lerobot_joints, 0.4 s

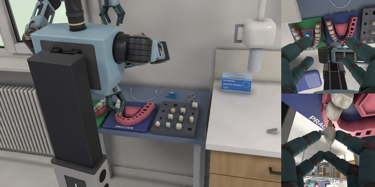R joints 67 1 -110 94 -96 96 -49, 236 -21 94, -26 -43 -86, 85 -53 1, 19, tips 18 -19 130, 19 16 130, -19 -1 127, -19 -12 128. L joints 116 25 -86 91 -66 104 -20, 432 62 480, 0 0 -100, 0 -100 0, 50, tips 19 33 131, 19 -33 131, -19 -33 131, -19 33 131. Torso joints 853. Base. Camera -851 -679 913, 78 38 -50, 40 -91 -8
{"right_j1.pos": 66.8, "right_j2.pos": 0.8, "right_j3.pos": -109.6, "right_j4.pos": 93.6, "right_j5.pos": -95.9, "right_j6.pos": 96.3, "right_j7.pos": -49.1, "right_grip.pos": 17, "right_thumb_x.pos": 18.2, "right_thumb_y.pos": -18.9, "right_thumb_z.pos": 130.0, "right_index_x.pos": 18.6, "right_index_y.pos": 16.4, "right_index_z.pos": 130.5, "right_middle_x.pos": -18.6, "right_middle_y.pos": -0.7, "right_middle_z.pos": 127.1, "right_ring_x.pos": -18.6, "right_ring_y.pos": -11.9, "right_ring_z.pos": 128.2, "left_j1.pos": 115.7, "left_j2.pos": 25.1, "left_j3.pos": -85.6, "left_j4.pos": 91.0, "left_j5.pos": -65.9, "left_j6.pos": 104.2, "left_j7.pos": -20.1, "left_grip.pos": 44, "left_thumb_x.pos": 18.6, "left_thumb_y.pos": 33.2, "left_thumb_z.pos": 130.7, "left_index_x.pos": 18.6, "left_index_y.pos": -32.7, "left_index_z.pos": 130.9, "left_middle_x.pos": -18.6, "left_middle_y.pos": -32.7, "left_middle_z.pos": 130.9, "left_ring_x.pos": -18.6, "left_ring_y.pos": 32.9, "left_ring_z.pos": 130.9, "t1.pos": 853.3, "forward.pos": 0.0, "left.pos": 0.0, "turn_left.pos": 0.0}

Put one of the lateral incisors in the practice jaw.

{"right_j1.pos": 65.6, "right_j2.pos": 2.0, "right_j3.pos": -110.5, "right_j4.pos": 93.2, "right_j5.pos": -97.7, "right_j6.pos": 93.5, "right_j7.pos": -51.3, "right_grip.pos": 4, "right_thumb_x.pos": 18.3, "right_thumb_y.pos": -6.3, "right_thumb_z.pos": 125.9, "right_index_x.pos": 18.6, "right_index_y.pos": -4.6, "right_index_z.pos": 121.5, "right_middle_x.pos": -18.6, "right_middle_y.pos": -11.3, "right_middle_z.pos": 120.5, "right_ring_x.pos": -18.6, "right_ring_y.pos": -0.2, "right_ring_z.pos": 123.1, "left_j1.pos": 115.7, "left_j2.pos": 25.1, "left_j3.pos": -85.6, "left_j4.pos": 91.1, "left_j5.pos": -65.9, "left_j6.pos": 104.2, "left_j7.pos": -20.1, "left_grip.pos": 45, "left_thumb_x.pos": 18.6, "left_thumb_y.pos": 33.4, "left_thumb_z.pos": 130.7, "left_index_x.pos": 18.6, "left_index_y.pos": -33.2, "left_index_z.pos": 131.0, "left_middle_x.pos": -18.6, "left_middle_y.pos": -33.2, "left_middle_z.pos": 131.0, "left_ring_x.pos": -18.6, "left_ring_y.pos": 33.3, "left_ring_z.pos": 131.0, "t1.pos": 853.3, "forward.pos": -0.1, "left.pos": 0.0, "turn_left.pos": 0.0}
